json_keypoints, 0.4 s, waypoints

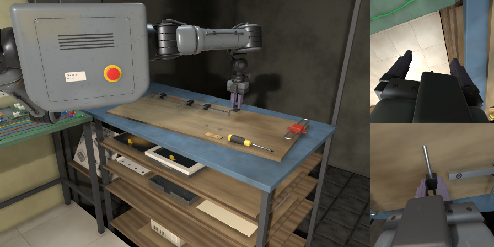R 329 -704 89, 0 0 -100, 86 52 0, 25. L 568 13 91, 0 0 -100, 0 -100 0, 94. Base. Camera -904 48 568, 86 -33 -38, -36 -93 0
{"right": {"points": [328.5, -703.9, 208.5, 309.5, -715.8, 88.5, 347.8, -692.7, 88.5]}, "left": {"points": [568.3, 12.5, 211.4, 568.4, -44.4, 91.3, 568.4, 69.6, 91.4]}, "base": [0.0, 0.0, 0.000]}

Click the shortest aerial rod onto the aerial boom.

{"right": {"points": [379.7, -693.2, 208.5, 370.6, -698.7, 88.6, 388.0, -688.7, 88.5]}, "left": {"points": [568.5, 12.6, 211.5, 568.5, -44.4, 91.5, 568.5, 69.6, 91.5]}}
